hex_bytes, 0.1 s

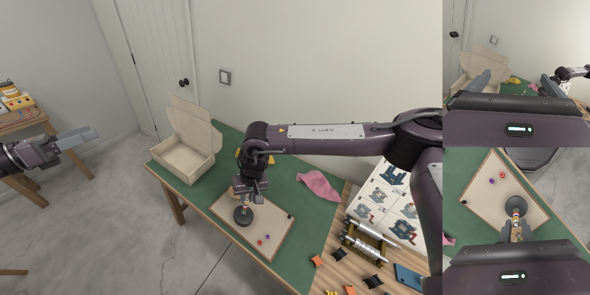R 93 557 322, 0 100 0, -99 0 -17, 21. L -339 269 342, 70 7 71, 68 -37 -63, 110. Base. Camera 1539, 0 68 73, 100 0 0

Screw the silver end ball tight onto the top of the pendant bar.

8018007F58087FB55CD00800800800800800800000800800800
